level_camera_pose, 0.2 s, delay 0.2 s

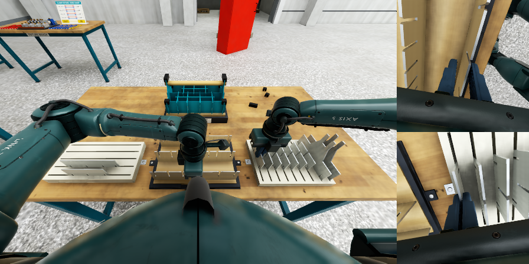R 232 443 287, 0 100 0, 100 0 1, 2. L -13 434 207, 0 100 0, 0 0 -100, 20. Base. Head 0 48. Camera 506, 0 74 67, 100 0 0
R558611322500600500600500501002 L497609302500600500500500400020 B500500500 E500500

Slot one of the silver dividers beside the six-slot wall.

R558611322500600500600500501000 L495597302
